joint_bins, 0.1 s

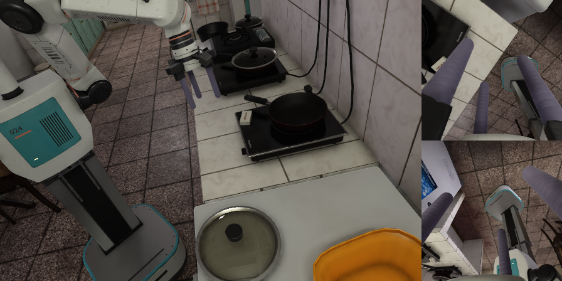R joints 152 -6 -28 78 46 -95 2, 625 -383 249, 0 0 -100, 0 -100 0, 116. L joints 161 -17 -40 104 62 -77 -18, 558 396 225, 24 -5 -97, 15 -98 9, 76. Torso joints 754. Camera 1156 -3 643, -65 42 -63, 67 72 -21

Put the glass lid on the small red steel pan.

128 128 128 128 128 128 128 255 127 128 137 128 130 142 130 149 128
